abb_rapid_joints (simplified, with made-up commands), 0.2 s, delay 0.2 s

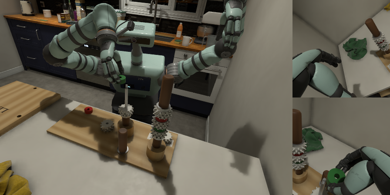R joints 134 49 -51 89 120 -118 130, 569 -2 1134, 8 45 -89, 98 -18 0, 30, tips 13 16 104, 18 58 106, 3 59 105. L joints 165 76 -77 67 160 -152 91, 493 307 1259, 0 0 -100, -100 0 0, 81, tips 13 10 103, 18 -89 104, 3 -90 105. Torso joints 73. Base. Camera 1020 103 1360, -84 -2 -54, -8 99 8
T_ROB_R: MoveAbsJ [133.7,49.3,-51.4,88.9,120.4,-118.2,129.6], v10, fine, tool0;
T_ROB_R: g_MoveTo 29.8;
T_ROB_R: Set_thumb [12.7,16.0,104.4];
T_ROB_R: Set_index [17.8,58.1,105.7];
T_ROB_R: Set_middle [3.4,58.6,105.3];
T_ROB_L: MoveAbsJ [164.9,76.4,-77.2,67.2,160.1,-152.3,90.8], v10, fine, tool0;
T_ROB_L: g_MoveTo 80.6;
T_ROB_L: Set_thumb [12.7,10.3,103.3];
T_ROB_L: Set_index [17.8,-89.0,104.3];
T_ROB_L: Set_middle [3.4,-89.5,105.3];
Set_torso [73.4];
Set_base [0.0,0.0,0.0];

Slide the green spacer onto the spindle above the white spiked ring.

T_ROB_R: MoveAbsJ [134.5,46.3,-52.6,87.4,118.7,-117.4,130.6], v60, fine, tool0;
T_ROB_R: g_MoveTo 14.6;
T_ROB_R: Set_thumb [14.3,28.4,102.2];
T_ROB_R: Set_index [17.3,48.1,103.4];
T_ROB_R: Set_middle [3.5,56.3,104.7];
Set_base [0.0,-0.1,0.0];
